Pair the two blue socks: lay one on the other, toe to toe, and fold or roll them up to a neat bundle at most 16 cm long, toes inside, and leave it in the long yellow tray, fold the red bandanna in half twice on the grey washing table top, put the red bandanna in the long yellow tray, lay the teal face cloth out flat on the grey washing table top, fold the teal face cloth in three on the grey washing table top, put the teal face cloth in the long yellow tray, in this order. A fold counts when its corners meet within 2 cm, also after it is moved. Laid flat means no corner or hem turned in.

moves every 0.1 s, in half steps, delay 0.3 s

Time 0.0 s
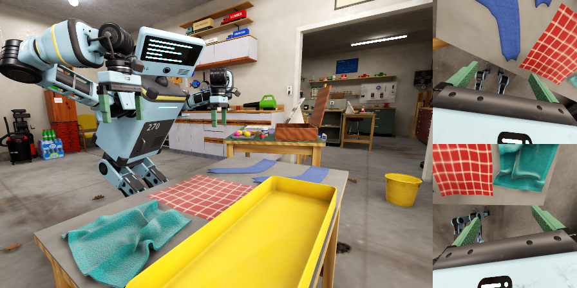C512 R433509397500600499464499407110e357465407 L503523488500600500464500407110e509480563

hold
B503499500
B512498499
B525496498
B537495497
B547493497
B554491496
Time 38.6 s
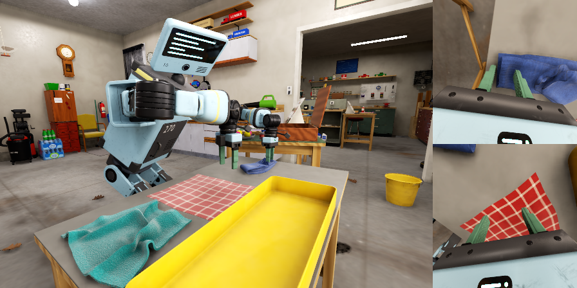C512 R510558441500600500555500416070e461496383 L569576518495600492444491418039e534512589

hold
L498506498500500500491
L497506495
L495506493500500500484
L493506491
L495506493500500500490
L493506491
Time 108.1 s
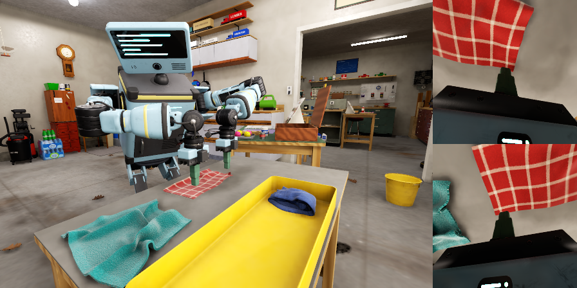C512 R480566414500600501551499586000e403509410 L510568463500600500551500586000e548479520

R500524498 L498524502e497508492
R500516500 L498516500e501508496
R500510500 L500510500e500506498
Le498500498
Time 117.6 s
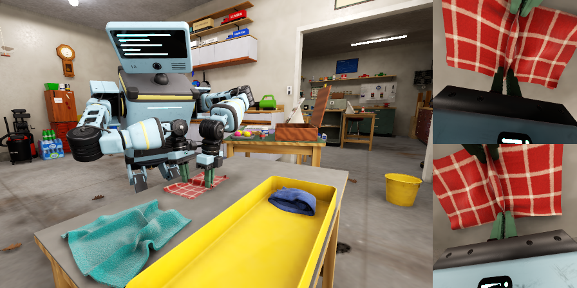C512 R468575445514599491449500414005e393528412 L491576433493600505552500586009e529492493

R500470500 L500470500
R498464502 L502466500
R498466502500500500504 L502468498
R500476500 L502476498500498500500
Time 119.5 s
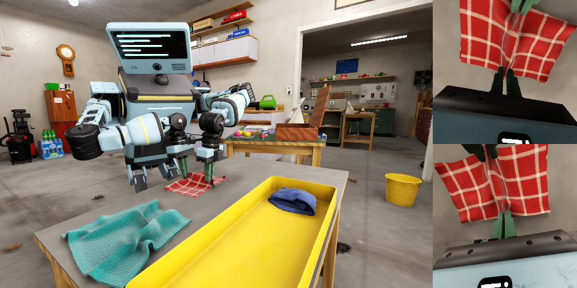C512 R467569445516599493449502414003e393527411 L491571433493600505551499586009e530489493

L500508500
R496516499
hold
hold
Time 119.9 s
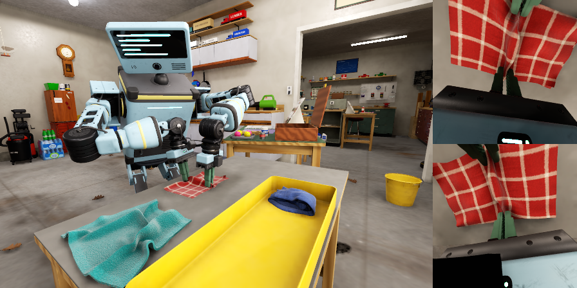C512 R468573445518598495449505414003e391529412 L491575433493600505551500586009e529491493

L500502500
hold
R496514501504500501510
R493514505510498497506
R497510506515498494506
R501500508515498492500
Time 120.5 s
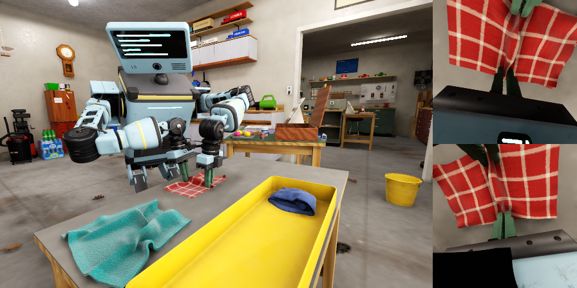C512 R468573445518598495449505414003e391529412 L491576433493600505551500586009e529491493

R503500506511500495508
R503502508
R503502506
hold
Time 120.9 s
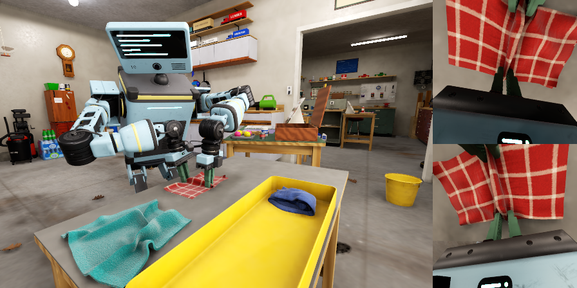C512 R467574446522597504450515414015e386531412 L491576433493600505551500586009e529491493

hold
hold
R502500502509498493503
R504498503516498490509
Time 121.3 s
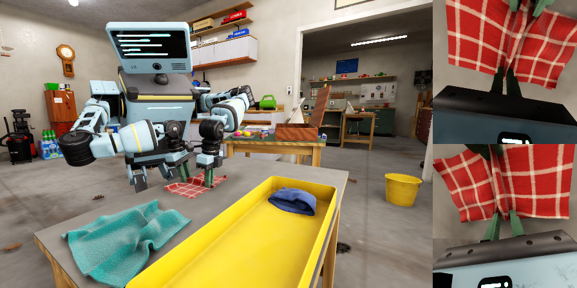C512 R468574447522597506450517415022e387531412 L491576433493600505551500586009e529491493

R502500502511500493500
R503502505
R503506505491500507500e522490499
R502510502478500513500
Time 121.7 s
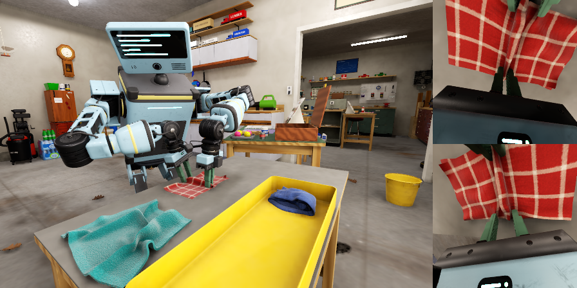C512 R468573448526596512452524416031e384532412 L491576433493600505551500586009e529491493

R500510500473502516500
R500510500474504515500
R500506500482502510500
hold
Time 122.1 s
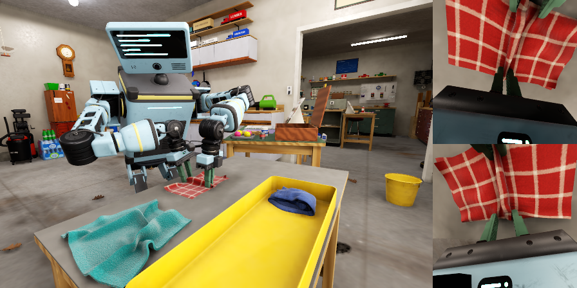C512 R469574448521598503450513414031e388531412 L491576433493600505551500586009e529491493

hold
hold
hold
R500500500515498492500
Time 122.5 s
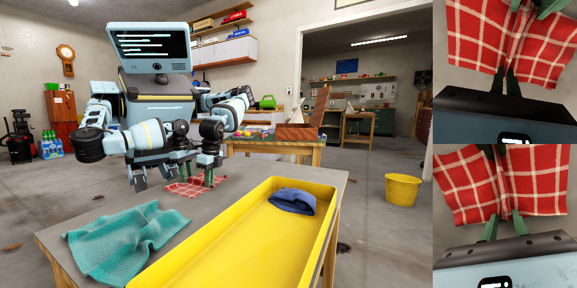C512 R469575448515599493449501414031e395529413 L491576433493600505551500586009e529491493

R500496502529498484500
R500496500533498480500
R500496500531498482493
R498498498522498487500
R499500496513498492493
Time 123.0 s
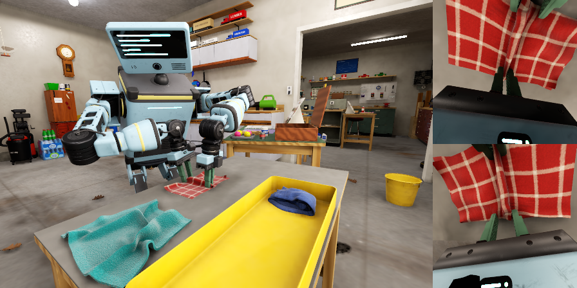C512 R469574448522597505450516415031e389531412 L491576433493600505551500586009e529491493

R497502494
R497502494
R499504496494502503500
R498506498487502508500
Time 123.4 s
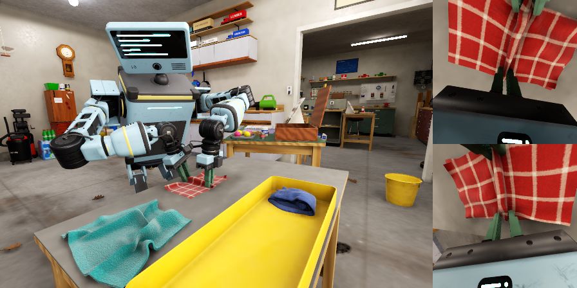C512 R468573448530593519454532417018e380533412 L491576433493600505551500586009e529491493

R500508500478502513500
R500508500473502516500
R498508500471502518500e554478502
R498508498473502516500
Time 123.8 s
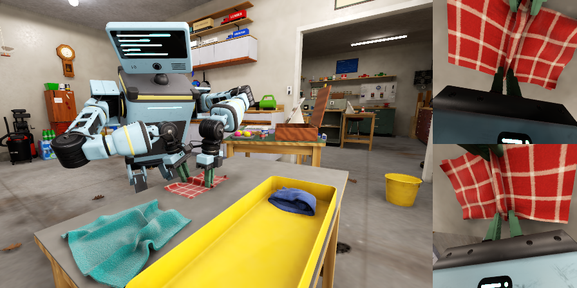C512 R468574447527595513452525416017e381533412 L491576433493600505551500586009e529491493

R500506498482502510500
hold
hold
hold
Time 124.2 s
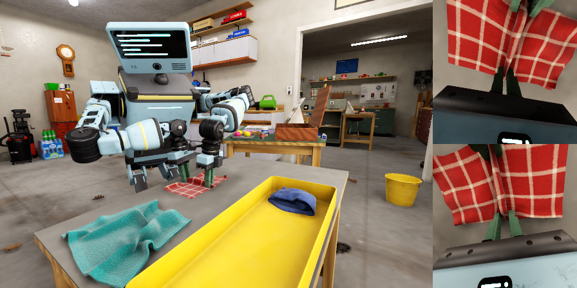C512 R468575447516599494449503414018e392529412 L491576433493600505551500586009e529491493

R500504498498500502500
R500504498497500504493
R500504500
hold
R502506502
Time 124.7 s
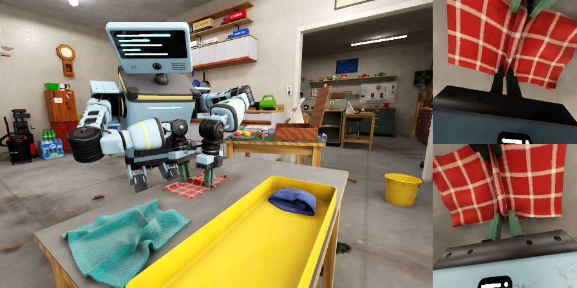C512 R468575447515599492449501414018e394529412 L491576433493600505551500586009e529491493

R502506502500500500496
hold
R502504502
hold
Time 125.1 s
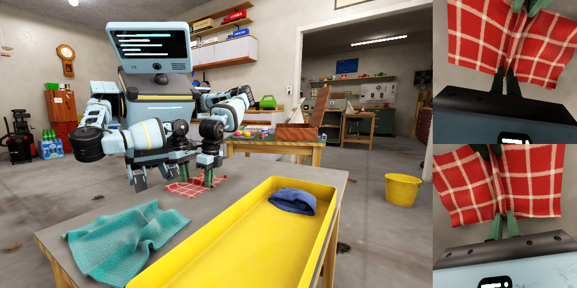C512 R468575447514599492449500414011e394529413 L491576433493600505551500586009e529491493

R502504502
hold
R502506502
hold
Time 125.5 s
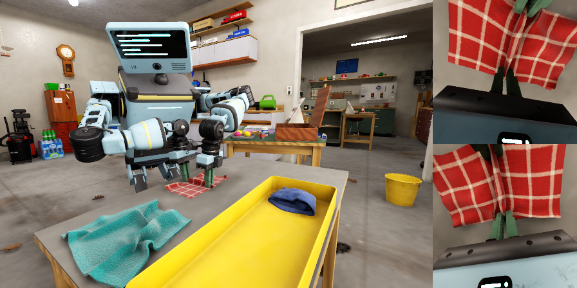C512 R468575447514599491449500414008e395529413 L491576433493600505551500586009e529491493

hold
R500504502
hold
hold
R500506500
hold
hold
hold
hold
R500504500
hold
hold
R500506500
hold
hold
hold
R500504500
hold
hold
R500506500
hold
hold
hold
R500504500
hold
hold
R500506500
hold
hold
hold
R500504500
hold
hold
R500506500
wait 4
R500504500
hold
hold
R500506500
hold
hold
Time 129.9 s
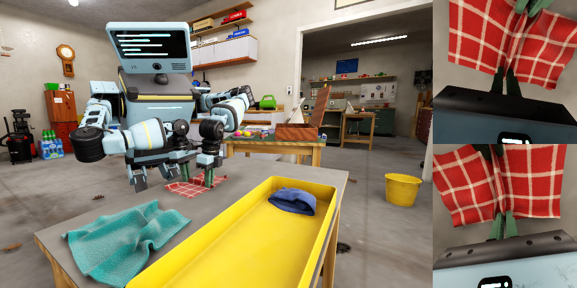C512 R468575447514599492449500414007e395529413 L491576433493600505551500586009e529491493

hold
hold
R500504500
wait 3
R502504502500500500497 L500500500500500500504
R502502502500500498504
R501496504500498498504 L502496500500500500504
R501486504498496500500 L504486503500496500500
R501464504498492500500 L505466507500490500500
R502444502500486498500 L509448511500486500504
R500430500500478500500e501482492 L512432514498480500500e519454525
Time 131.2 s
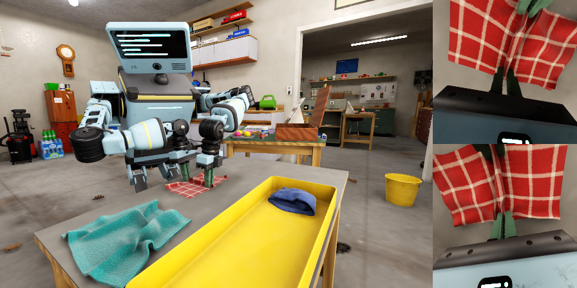C512 R468575448515599492449500414003e395529413 L491576433493600505551499586010e529491493

R503424496498472502500e508452485 L516426516498472500504e522446531
R508424489494460501500 L519424523496460501500e526444542
R513428478490450501500 L524428528492448501500
R519434468488440500500 L528434530488436500500
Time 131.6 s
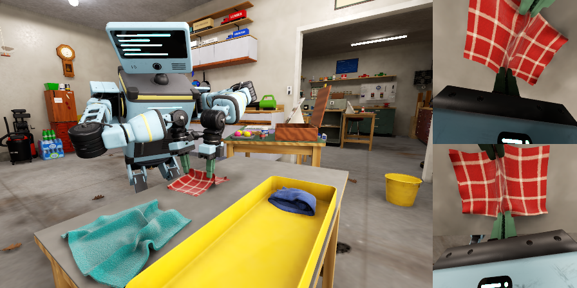C512 R469564448516598493459500409003e396525412 L493565435492600503541500591003e533484497

R525438463486432500500 L532438529484430500500e527444564
R536450457484434500500 L538450519484432500500
R549462452482442496500 L541464508484438498500
R562478448483450492500 L549482495485446494500e516494531
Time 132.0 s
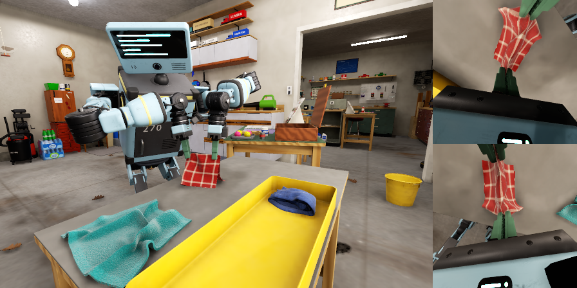C512 R471550445518598492488495401003e398512408 L497551440492600496512505599003e539473508

R571492443483454490500 L555492483483454492500e514508518
R575498442483458490500 L558498478483456490500
R577500442483460490500 L558498478483456490500
R579500442482462487500 L558496476483460490500
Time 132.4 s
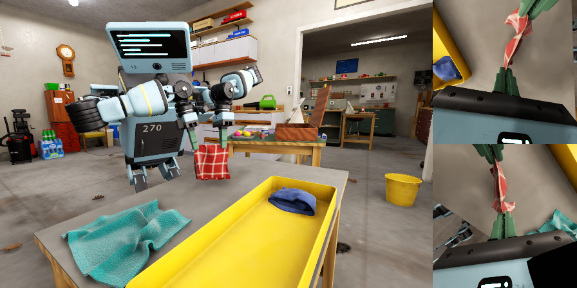C512 R481539434525596490537481409003e400505408 L507541443501598479460519590003e543466518

R579500442484466488500e529492512 L560498474485464490500e506518499
R580500445486472488500 L565500467488472488500
R580500447488480488500 L568502463488478488500
R578502450490486486500 L566500461490484488500
